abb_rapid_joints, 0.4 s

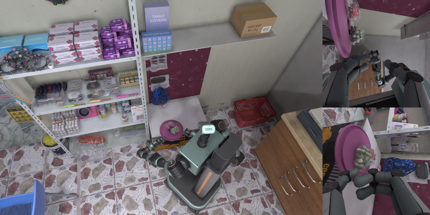R joints -56 -1 133 61 -11 -64, 343 -198 499, 94 16 -31, 30 5 95, 7, tips 0 -46 143, 12 -22 98, -12 -22 98. L joints 37 -1 11 91 -111 50, 438 8 462, -26 -93 27, 8 26 96, 34, tips 0 26 146, 12 -25 147, -12 -25 147. Torso joints 325. Camera -184 638 2286, 40 -40 -82, -71 -70 0
T_ROB_R: MoveAbsJ [-55.8,-0.6,133.2,60.8,-11.3,-63.8], vmax, fine, tool0;
T_ROB_R: g_MoveTo 7.4;
T_ROB_R: Set_thumb [0.0,-46.3,143.3];
T_ROB_R: Set_index [11.5,-21.8,98.1];
T_ROB_R: Set_middle [-11.5,-21.8,98.2];
T_ROB_L: MoveAbsJ [36.8,-1.1,10.6,91.1,-110.7,50.0], vmax, fine, tool0;
T_ROB_L: g_MoveTo 34.0;
T_ROB_L: Set_thumb [0.0,26.2,145.9];
T_ROB_L: Set_index [11.5,-24.9,146.6];
T_ROB_L: Set_middle [-11.5,-24.9,146.6];
Set_torso [325.2];

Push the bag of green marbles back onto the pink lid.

T_ROB_R: MoveAbsJ [-56.2,-0.7,134.3,58.0,-11.7,-61.0], vmax, fine, tool0;
T_ROB_R: g_MoveTo 5.8;
T_ROB_R: Set_thumb [0.0,-44.7,142.5];
T_ROB_R: Set_index [11.5,-21.7,97.6];
T_ROB_R: Set_middle [-11.5,-21.7,97.8];
T_ROB_L: MoveAbsJ [37.8,-1.1,9.3,91.0,-111.2,49.7], vmax, fine, tool0;
T_ROB_L: g_MoveTo 34.1;
T_ROB_L: Set_thumb [0.0,26.1,146.0];
T_ROB_L: Set_index [11.5,-24.9,145.8];
T_ROB_L: Set_middle [-11.5,-24.9,145.8];
Set_torso [277.5];
